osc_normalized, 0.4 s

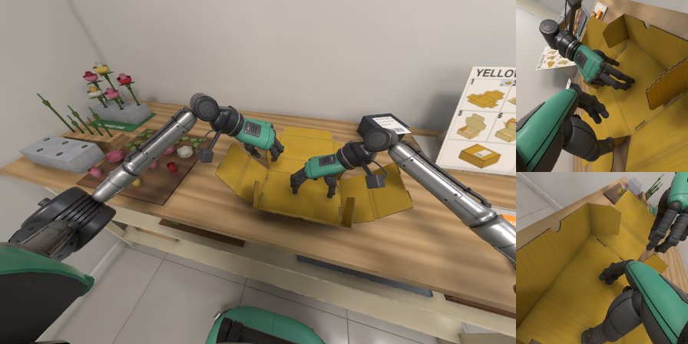R 485 -44 856, 0 2 -100, 0 100 2, 85, tips 15 -6 124, 24 94 126, 6 93 124, -10 41 65, -21 39 58. L 527 107 937, 42 -6 -90, -2 100 -7, 31, tips 15 -24 125, 24 -71 126, 6 -69 125, -10 -41 64, -21 -39 59. Base. Camera 144 21 1275, 66 19 -72, 24 -97 -4

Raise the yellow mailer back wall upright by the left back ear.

[0.000, 0.000, 0.000, 0.000, 0.000, 0.000, -0.69, 0.000, 0.000, 0.000, 0.000, 0.000, 0.000, 0.000, 0.000, 0.000, 0.000, 0.000, 0.000, 0.000, 0.000, 0.000, 0.256, 0.019, -0.009, -0.087, 0.262, -0.011, 0.35, 0.000, 0.000, 0.000, 0.000, 0.000, 0.000, 0.000, 0.000, 0.000, 0.000, 0.000, 0.018, 0.001, -0.002, 0.011, 0.000, 0.000, 0.000]
